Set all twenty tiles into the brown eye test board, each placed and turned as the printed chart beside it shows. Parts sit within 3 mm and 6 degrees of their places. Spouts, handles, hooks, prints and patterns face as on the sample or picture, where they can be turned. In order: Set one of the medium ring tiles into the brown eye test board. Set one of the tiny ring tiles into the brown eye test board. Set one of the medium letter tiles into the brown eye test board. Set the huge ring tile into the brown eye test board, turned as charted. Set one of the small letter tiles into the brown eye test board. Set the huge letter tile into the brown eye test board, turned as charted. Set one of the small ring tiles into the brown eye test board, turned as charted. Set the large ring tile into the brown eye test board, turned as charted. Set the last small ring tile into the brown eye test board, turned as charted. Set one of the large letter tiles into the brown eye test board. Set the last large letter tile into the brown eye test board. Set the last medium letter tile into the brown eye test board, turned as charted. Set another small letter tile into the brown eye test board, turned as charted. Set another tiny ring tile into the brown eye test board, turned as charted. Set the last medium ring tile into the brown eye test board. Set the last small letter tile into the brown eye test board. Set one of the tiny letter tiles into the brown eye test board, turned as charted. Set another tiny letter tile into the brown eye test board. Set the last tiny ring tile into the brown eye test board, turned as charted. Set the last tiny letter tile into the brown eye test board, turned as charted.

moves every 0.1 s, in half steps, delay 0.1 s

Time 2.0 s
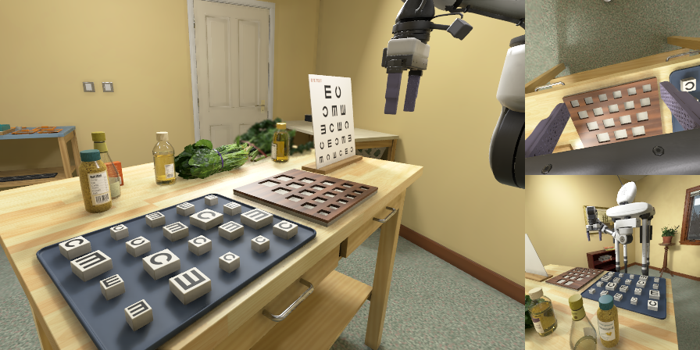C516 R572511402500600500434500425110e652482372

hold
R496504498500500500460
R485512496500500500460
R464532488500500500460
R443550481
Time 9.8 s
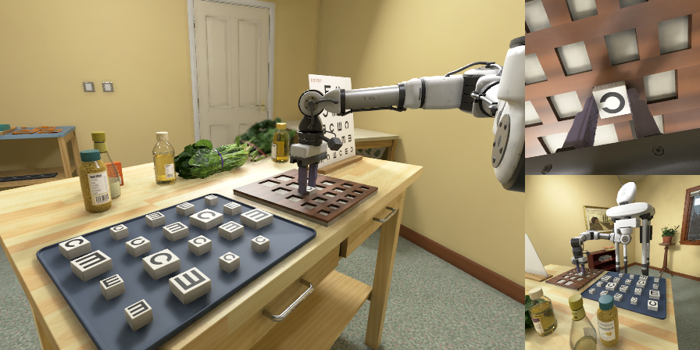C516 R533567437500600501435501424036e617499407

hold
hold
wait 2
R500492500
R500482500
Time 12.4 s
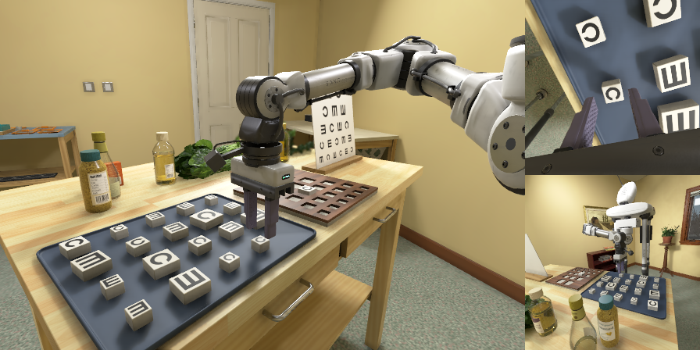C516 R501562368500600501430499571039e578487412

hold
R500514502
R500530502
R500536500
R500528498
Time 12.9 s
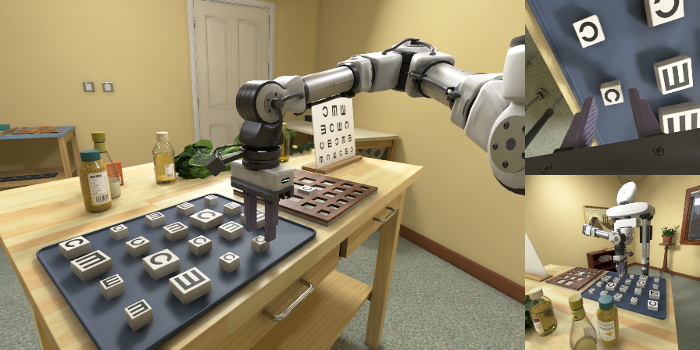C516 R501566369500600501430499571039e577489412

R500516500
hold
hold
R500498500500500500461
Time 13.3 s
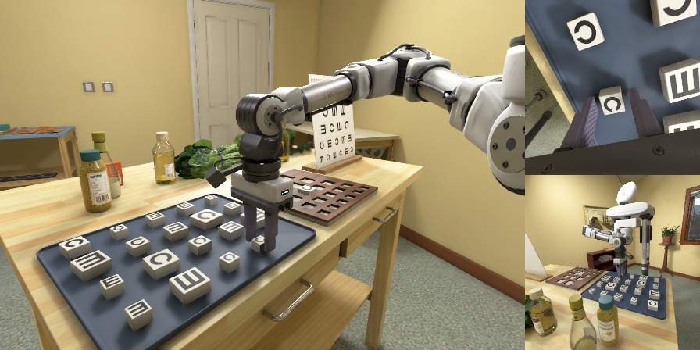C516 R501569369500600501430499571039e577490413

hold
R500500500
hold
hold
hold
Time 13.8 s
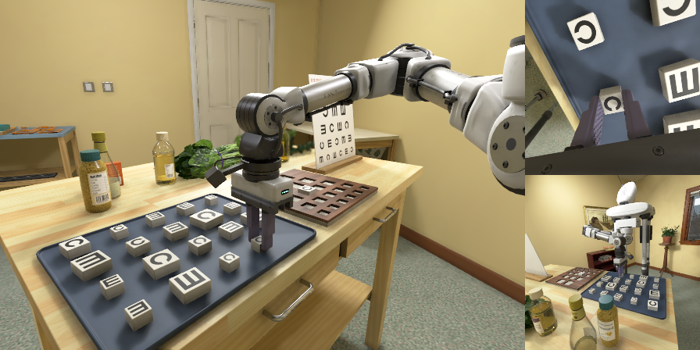C516 R501569369500600501430499571024e577490412

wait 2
R500490500
R502480502
R507466509
R519458520
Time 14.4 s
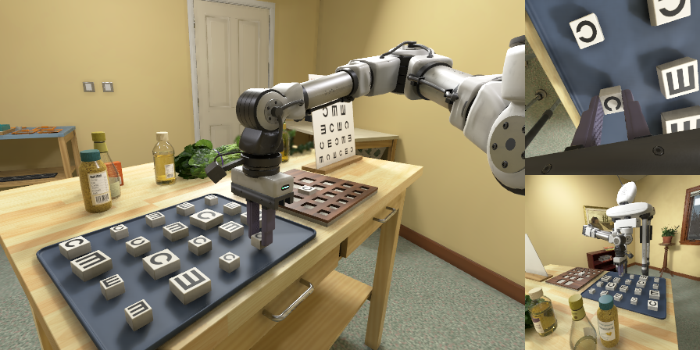C516 R501566369500600501430499571024e578489412

R539460540
R558470560500498500500
R576484576500496500500
R583494585500496500500
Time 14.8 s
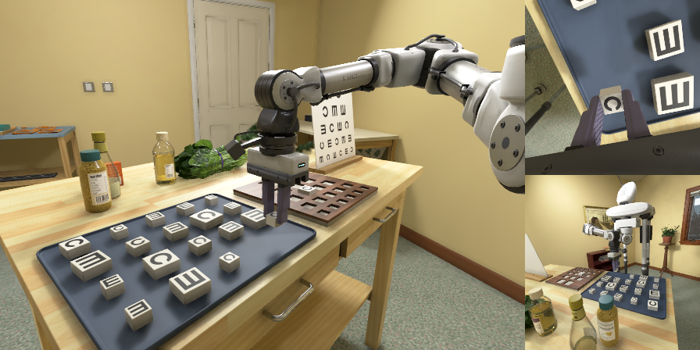C516 R512559380499600501429499570024e596487410

R587500590500496500500
R588500592
R588500592500496498500
R587500590
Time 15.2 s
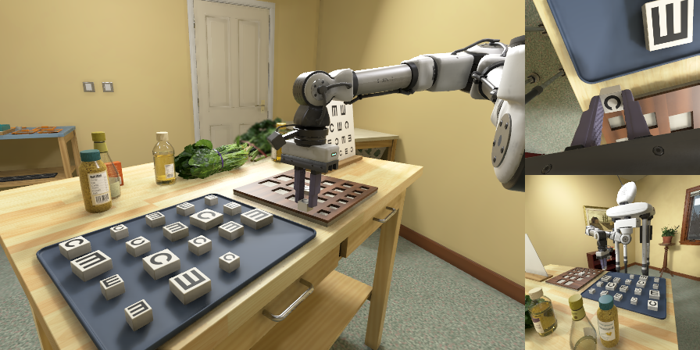C516 R529559398499600500427499568024e619490404

R587502590500496498500
R589502590502496500500
R587502590502496500500
R585504588
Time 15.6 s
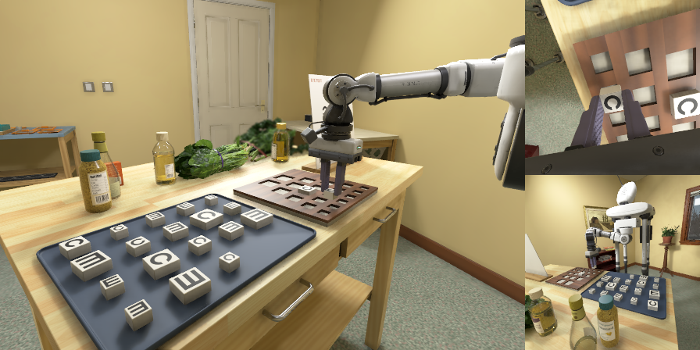C516 R547559417500600501425499566024e635493395

R574508578500498500500
R560512563500496500500
R539510542
R521508522
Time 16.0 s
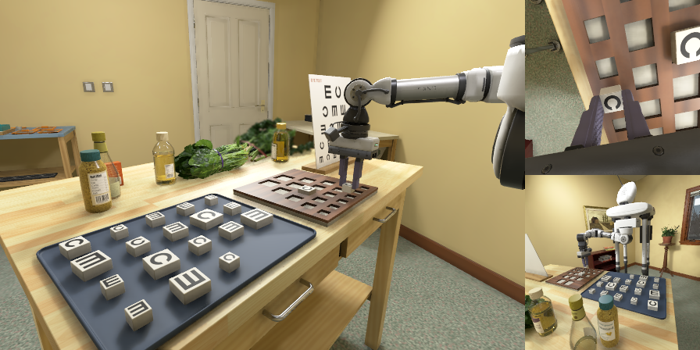C516 R560561430500600500424500565024e641496391

R507504507
hold
hold
hold
R498510500
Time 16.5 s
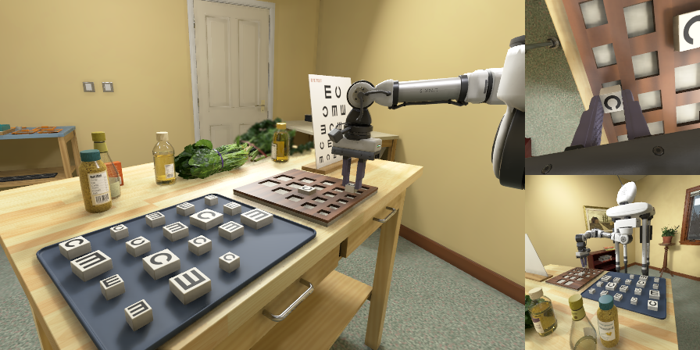C516 R561561431500600501424499565024e642496391

R498518502500502500500
R500522502
R500518500
R500516500
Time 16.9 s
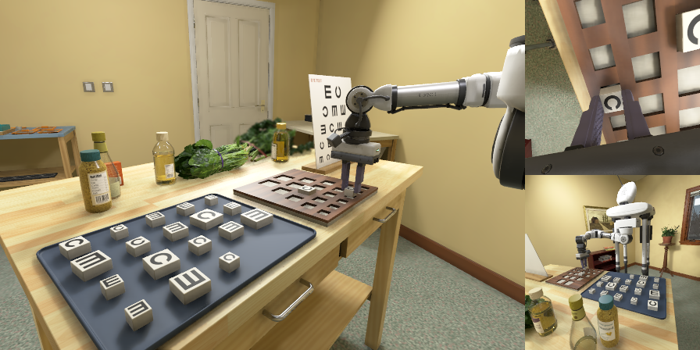C516 R561565431500600501425500566024e642498391

R500512500
R500508500
hold
hold
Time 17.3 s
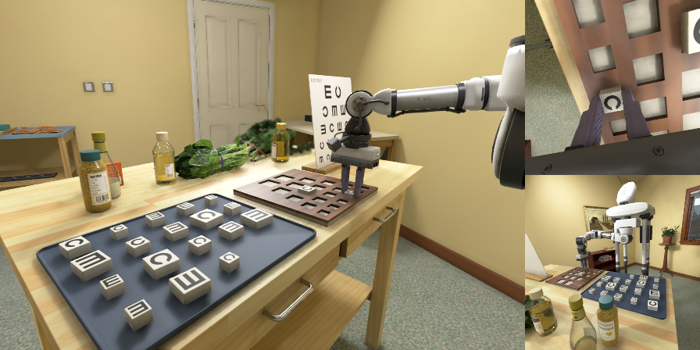C516 R561567431500600501425499566024e642499391

R500500500500500500510
R500500500500500500508
hold
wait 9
R500490500
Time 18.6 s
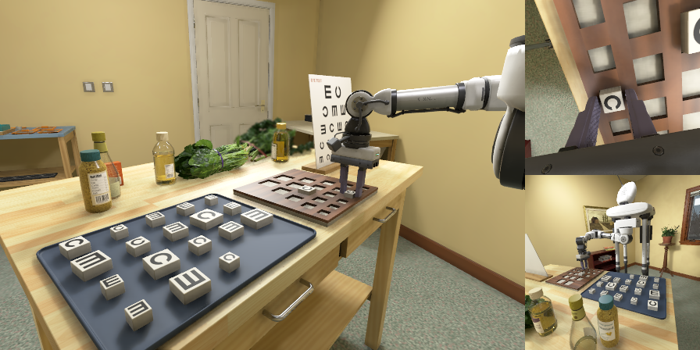C516 R561567431500600501425499566032e642499391

R498480498
R494468497
R487464490500500500519
R465472476
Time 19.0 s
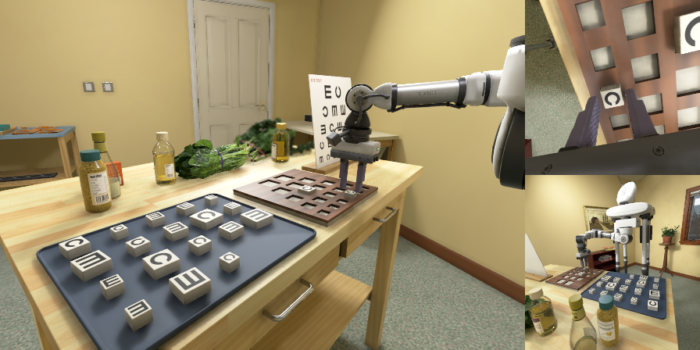C516 R560561430500600501425499566032e641496391

R439486459
R413494444
R397498432500498500500
R388500425
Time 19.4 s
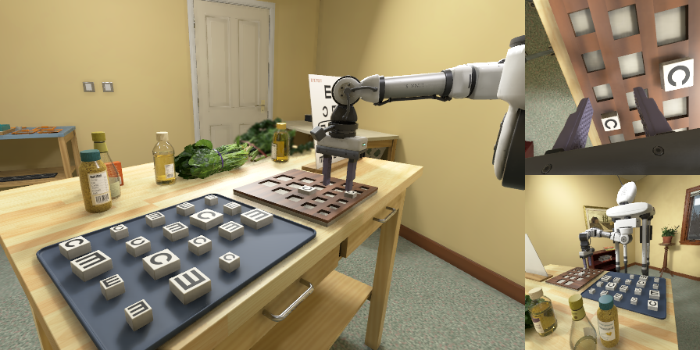C516 R547559422500600501425499566051e635494395

R386502423
R386500425
R386500425
R386500425
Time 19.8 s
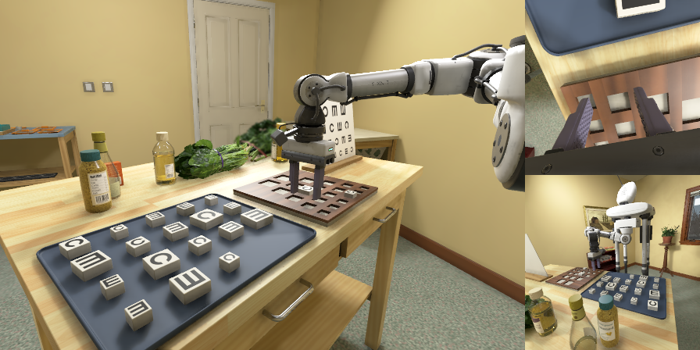C516 R521559405500600501424499565051e610491408

R386500425
R386502425
R389506429
R402510437
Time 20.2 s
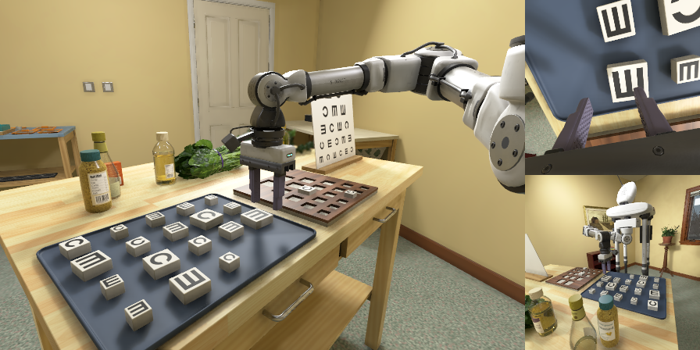C516 R498560389500600501424499565051e584490412

R421512449500498500500
R450512466
R472508481
R489504493
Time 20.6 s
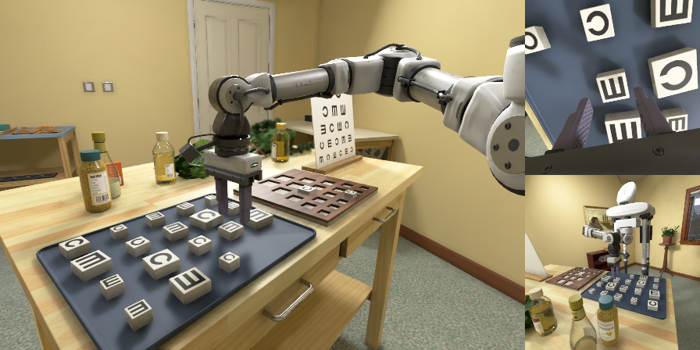C516 R486562382500600501423500564051e570491412

hold
hold
hold
R500516500
R500530500
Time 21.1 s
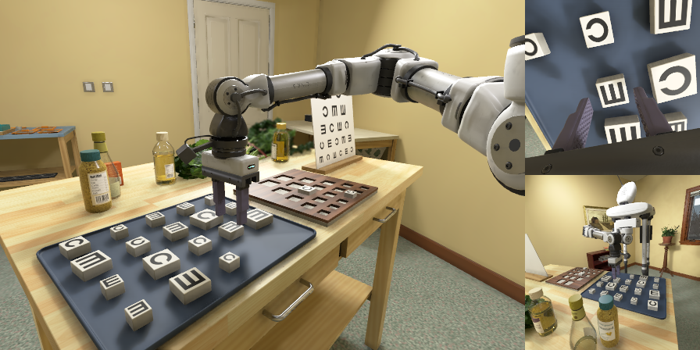C516 R486562381500600501423499564051e570491412

R500536500
R500528500
R500516500
hold
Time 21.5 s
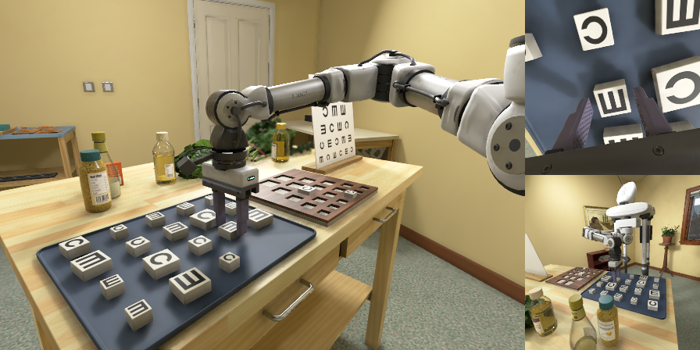C516 R486568381500600501423499564051e569494413

hold
R500500500500500500460
R500500500500500500460
R500500500500500500460
hold
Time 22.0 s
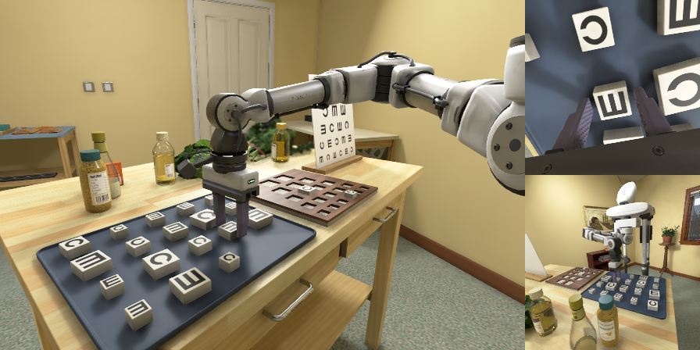C516 R486569381500600501423499564041e569494413

R500500500500500500460
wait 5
R500490500
R500478502
R507464509
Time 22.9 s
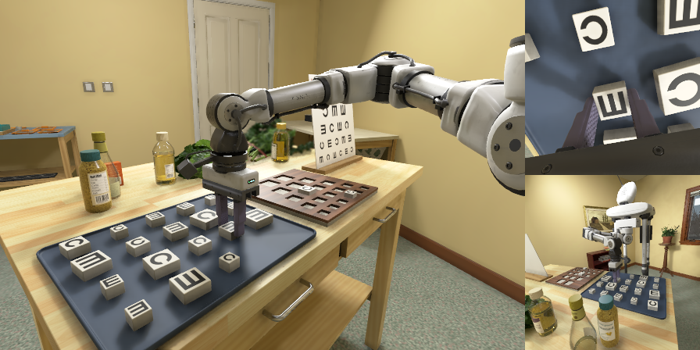C516 R486568381500600501423499564036e569493412

R517458520
R533460540
R552470562
R566484579
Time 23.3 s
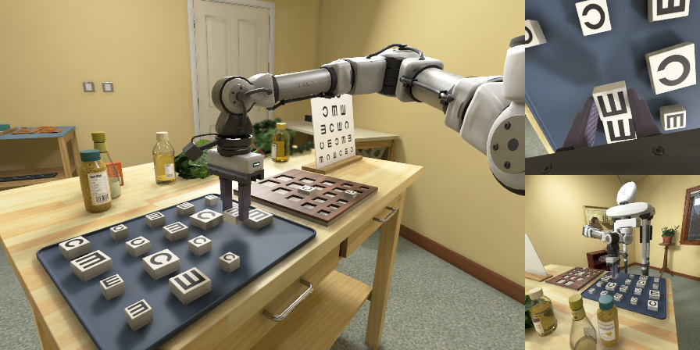C516 R490560387500600501423499564036e578490412

R573494588
R575500592500502500500
R578500593e590516491
R578502593
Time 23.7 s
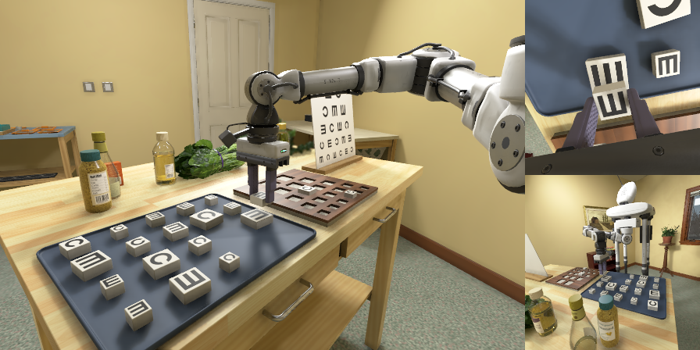C516 R505559405500600501424499565036e597491412

R575506590
R566510579
R554512564
R533512542
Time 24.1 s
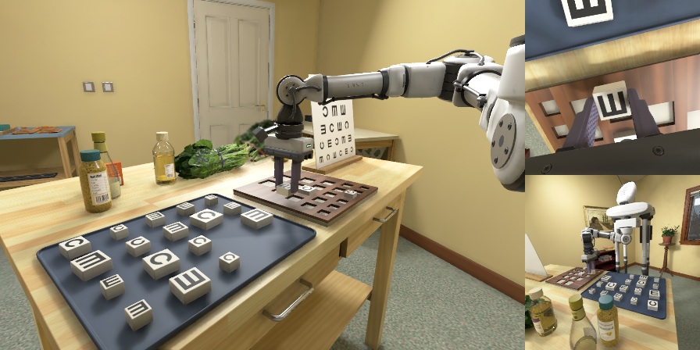C516 R518560420500600501424499565036e608494410

R519510524
hold
hold
hold
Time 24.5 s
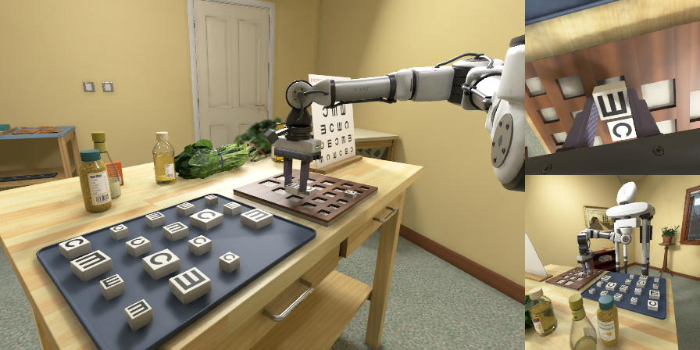C516 R523562426500600501424499565036e611495409

R500510500
R500520502
R500524500
R498520500
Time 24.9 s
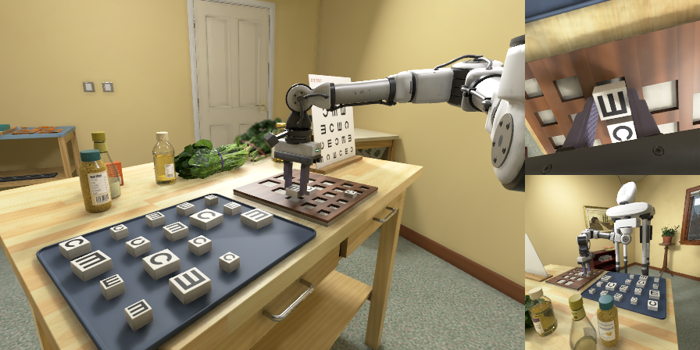C516 R523565426500600501424499565036e611497409

R498516500
R500514500
R500510500
hold
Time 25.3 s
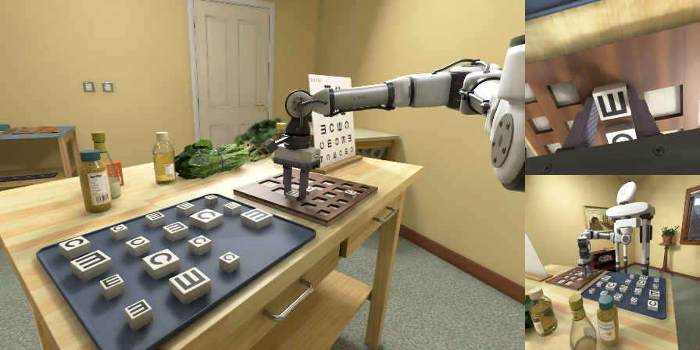C516 R523567426500600501424499565036e611498409

hold
R500502500500500500510
R500502500500500500508
hold
hold
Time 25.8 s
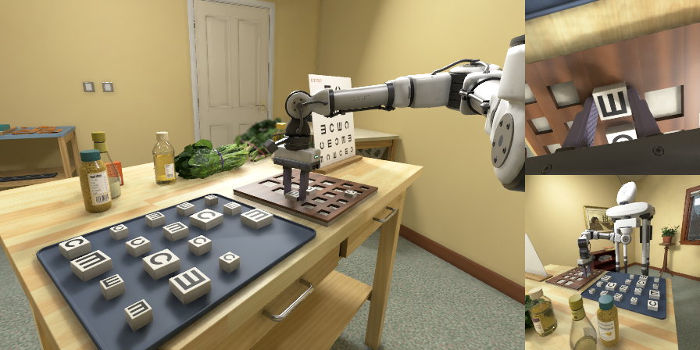C516 R523568426500600501424500565046e611498409

hold
hold
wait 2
R500488500
R500476500
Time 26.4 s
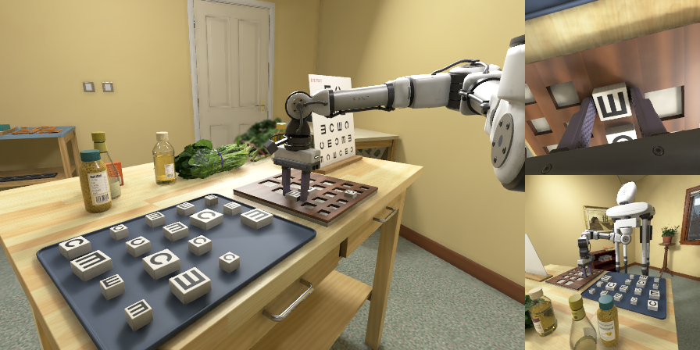C516 R523567426500600501424499565044e611498409

R496464497
R485460492500500500522
R461468476500498500500
R439484463
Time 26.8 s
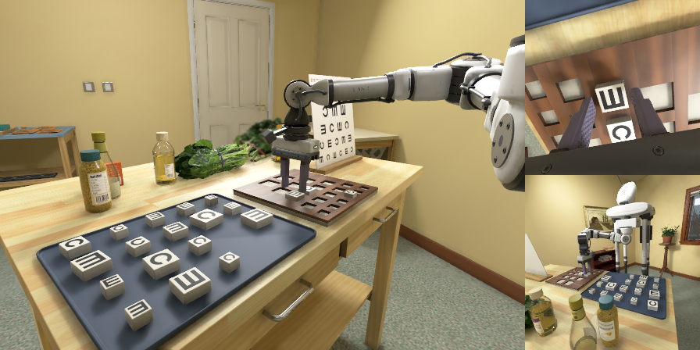C516 R520560424500600501424499565044e608494409

R413496446500496500500
R396498438500494500500
R387500431500494500500
R387500429500494500500
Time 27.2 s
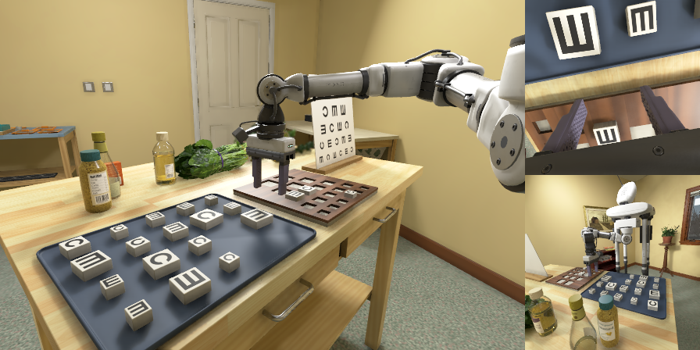C516 R500559412500600501422500562066e590493413

R387504431
R389506433500496502500
R402510441500496502500
R422512451500496502500
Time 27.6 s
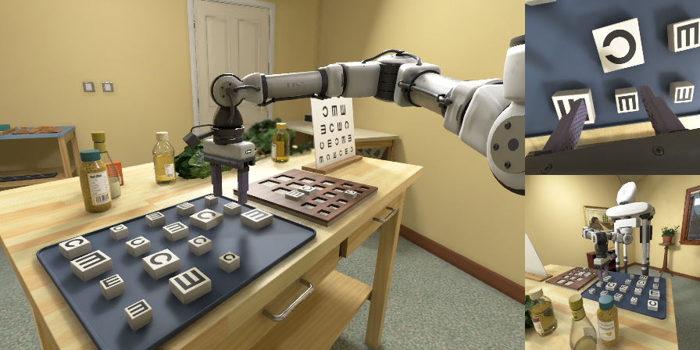C516 R478560399500600501420499560066e567494412

R450512468500496500500
R472510483
R489504495
hold
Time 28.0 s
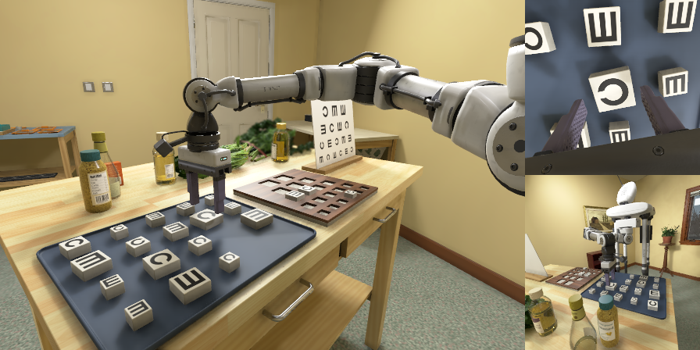C516 R471562394500600501419500558066e559495411

hold
R500514500
R500530500
R500536500
R500528500
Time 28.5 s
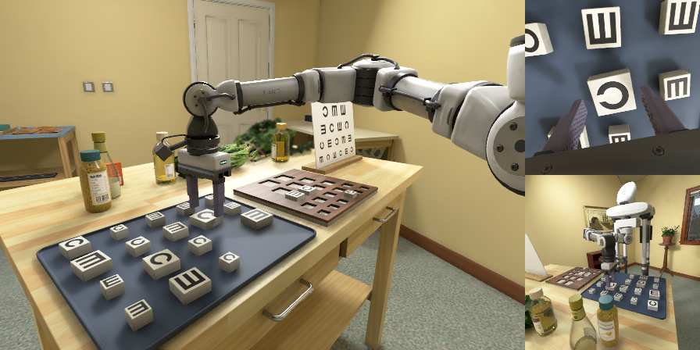C516 R471566394500600501419499558066e559498411

R500516500
hold
hold
R500498500498500500460
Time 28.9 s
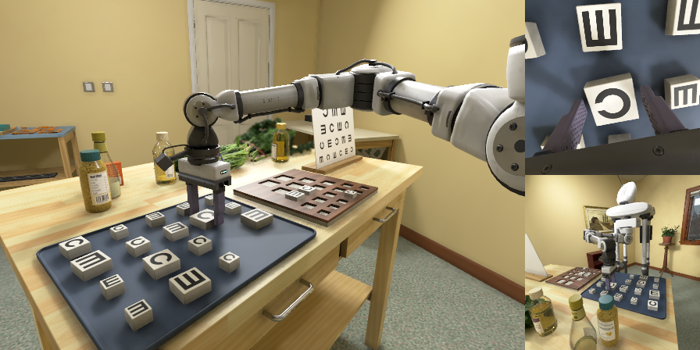C516 R471569394500600501419499558066e559499411

R500500500498500500460
R500500500500500500460
R500500500500500500460
R500500500500500500490
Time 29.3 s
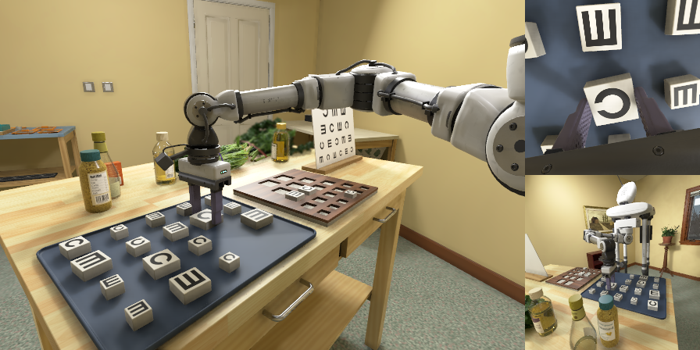C516 R471569394500600500419500558051e559499411

R500500500500500500490
R500500500500500500490
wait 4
R500490500
R500478502500502500500
R505464507500508500500
R510458515500518500500
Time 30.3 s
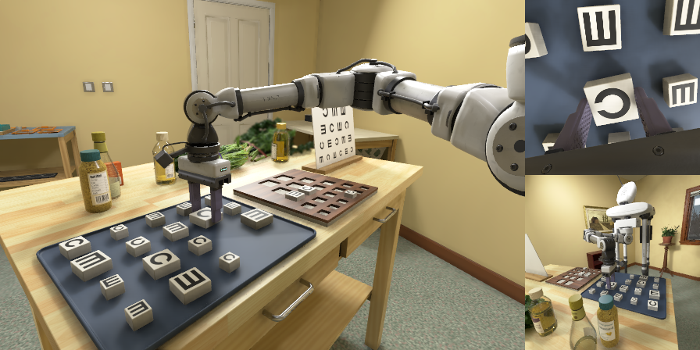C516 R471566395500600500419500559051e560497411

R520462532500538500500
R530470547500556500500
R537486560500572500500
R542494565500580500500
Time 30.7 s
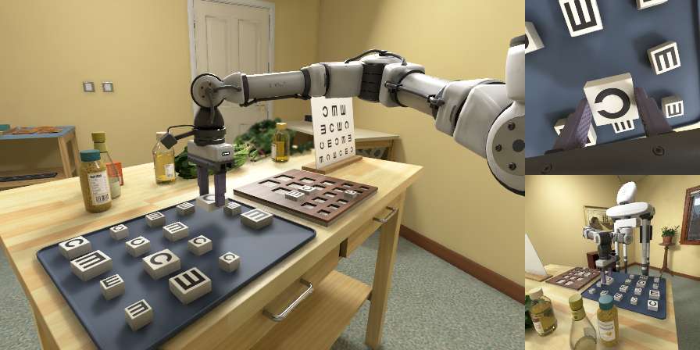C516 R476559402500600500440500580051e566493412

R545500571500586500500
R545500571502586500500
R545500571502586498500
R545500569500586498500
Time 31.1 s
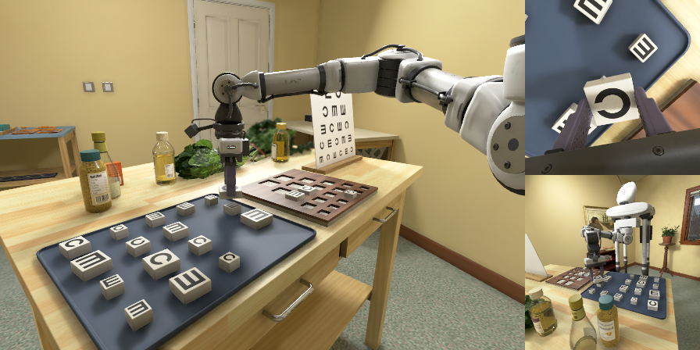C516 R484559415500600501494499600051e575490412

R545500571500586500500
R545500571500586500500
R545500571500586500500
R545500569500586500500
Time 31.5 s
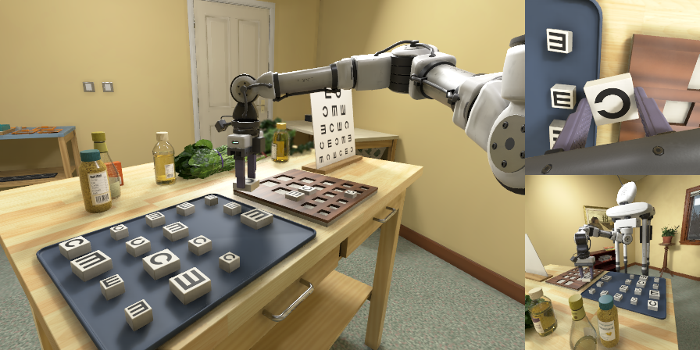C516 R494559430500600500552500586051e582488412

R545500571502586500500
R545500571502586500500
R545500569500586500500
R545500569500586500500
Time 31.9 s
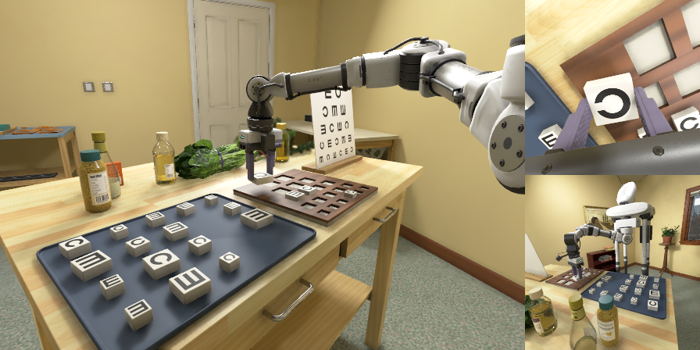C516 R503559444500600501591500542051e586487412

R543500569500586500500
R545500571502586500500
R545502571502586500500
R545506569500582500500
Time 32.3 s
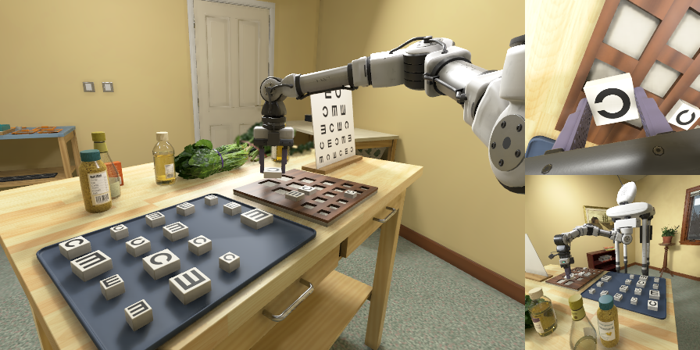C516 R512559458500600501599500483051e588487411

R537510560500572500500
R530512549500560498500
R520510530500540500500
R510508517500522500500
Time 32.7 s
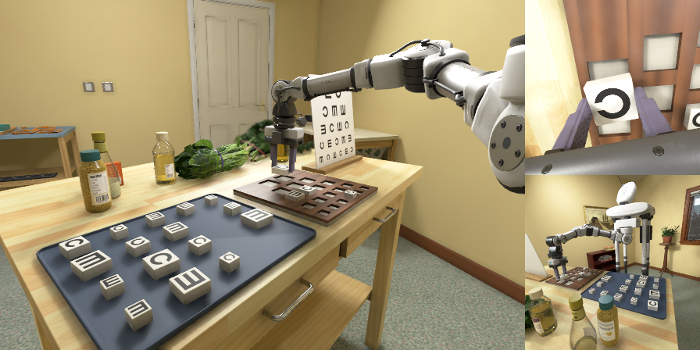C516 R519561469500600501580500439051e587488412

hold
R500500502
hold
hold
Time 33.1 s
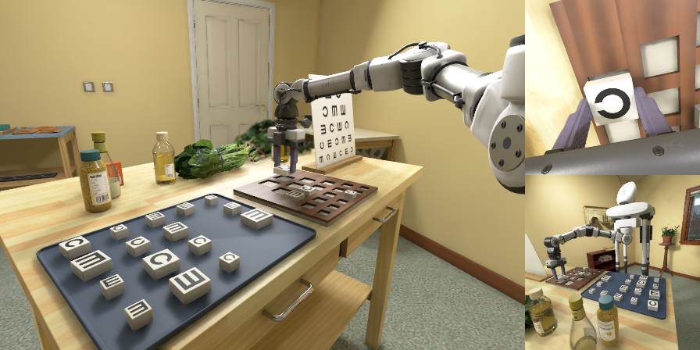C516 R520561471500600501576500435051e587489412

R500510500
R498520500
R498524500
R498518500
R500514500
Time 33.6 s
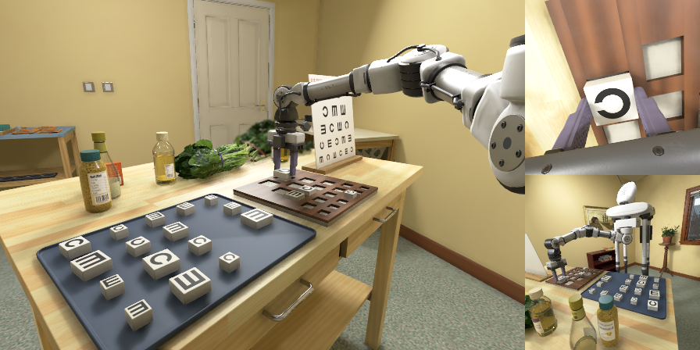C516 R519565471500600501576500435051e587491413

R500514500
hold
hold
hold
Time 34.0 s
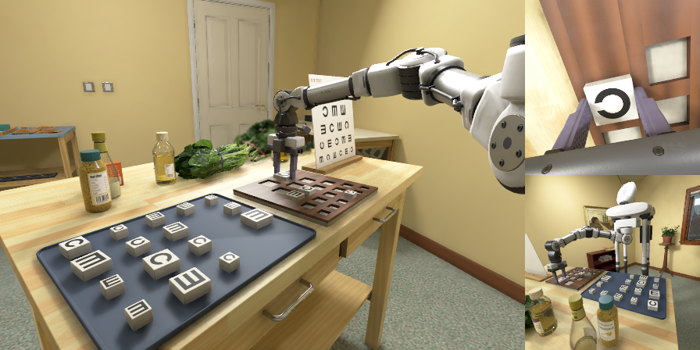C516 R519567471500600501576500435051e587492413

R500500500500500500510
R500500500500500500508
hold
hold
hold
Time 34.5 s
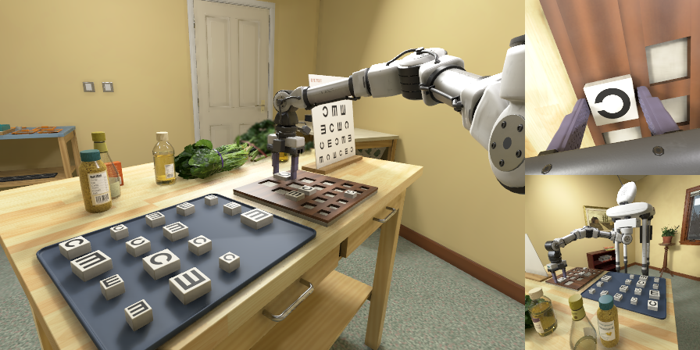C516 R519567471500600501576500435059e587492413

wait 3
R500490500
R500478498
R495466495
R488464487500500500486
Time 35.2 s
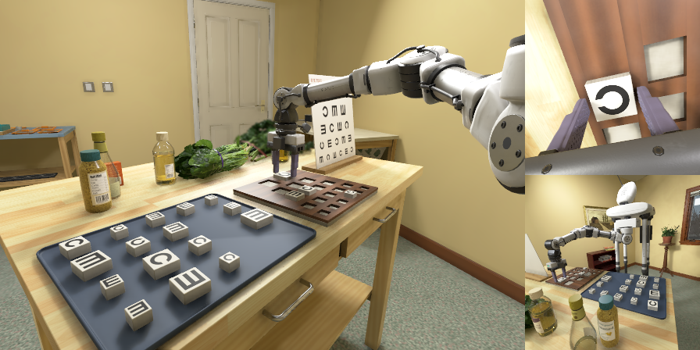C516 R519563470500600501576500435059e587490412

R468472470
R447484448500498500500
R424494424
R413498412500496500500
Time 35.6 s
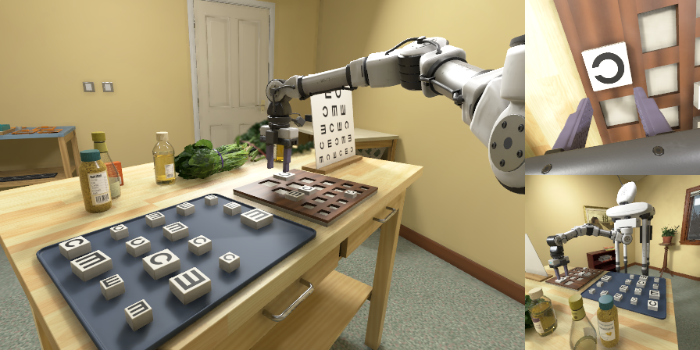C516 R510559461500600501577501436045e584486411

R406500405
R404500403500496500500
R404500403
R404500403e437500493
